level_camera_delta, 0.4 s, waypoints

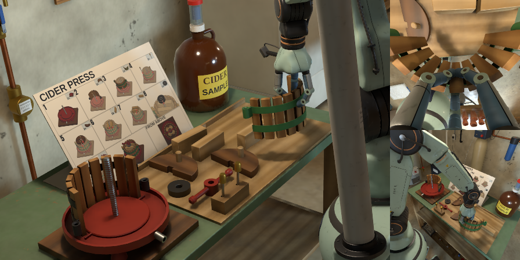R 195 696 1464, 0 100 1, 96 0 28, 5, tips 0 -5 145, 5 3 146, -16 10 145. Base. Camera 865, -4 46 89, 100 8 0

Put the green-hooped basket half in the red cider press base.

R442473424499499501517t500523484i472484475m528483480 B500500500
